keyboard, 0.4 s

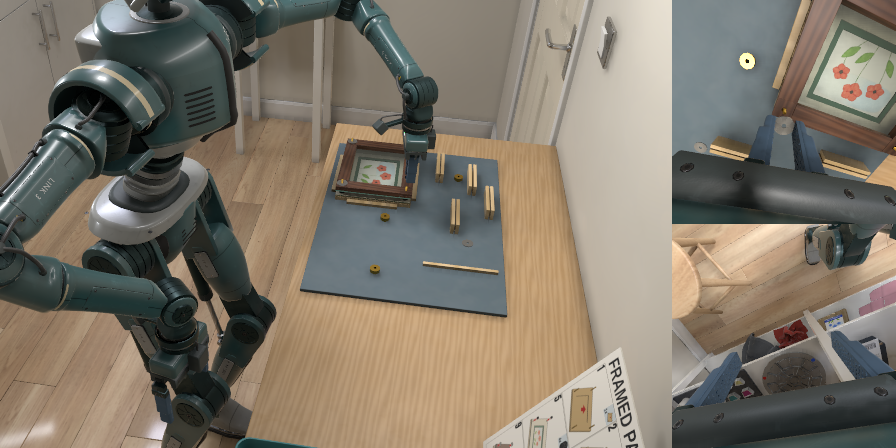R -225 987 791, 0 100 -1, 35 1 94, 110. L 206 908 1363, 0 100 0, 2 0 100, 22. Base. Camera 1003, 2 61 79, 100 -4 0

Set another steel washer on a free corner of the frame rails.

L> a5 f7 x22
